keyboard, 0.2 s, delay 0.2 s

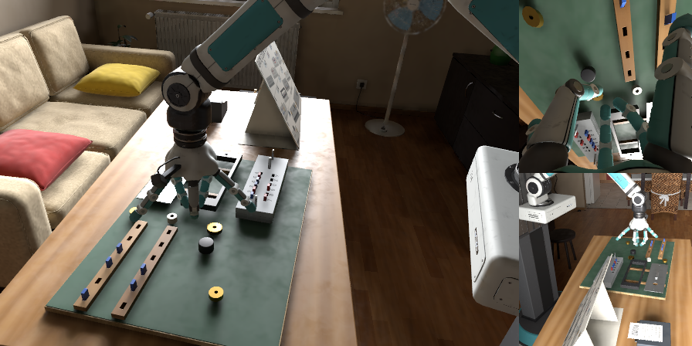R -107 494 654, 1 100 0, -19 0 98, 25, tips 0 -20 146, 111 -36 131, 12 17 146, -12 17 147, -112 -37 129. Base. Camera 591, 3 53 85, 100 -5 0

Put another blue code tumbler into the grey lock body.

> a25 s35 q21 x1
